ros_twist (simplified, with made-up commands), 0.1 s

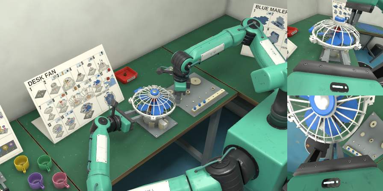R 507 -25 139, 1 0 -100, 69 -73 0, 10. L 587 146 101, -3 -97 -26, -100 3 0, 31. Base. Camera -218 899 1168, 54 -53 -65, -69 -72 1

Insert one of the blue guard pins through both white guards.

right_twist: {linear: {x: -0.005, y: 0.001, z: 0.004}, angular: {x: 0.00, y: 0.00, z: 0.00}}
right_gripper: {position: 0.022}
left_twist: {linear: {x: 0.000, y: 0.000, z: 0.000}, angular: {x: 0.00, y: 0.00, z: 0.00}}
left_gripper: {position: 0.021}
cmd_vel: {linear: {x: 0.000, y: 0.000}, angular: {z: 0.00}}
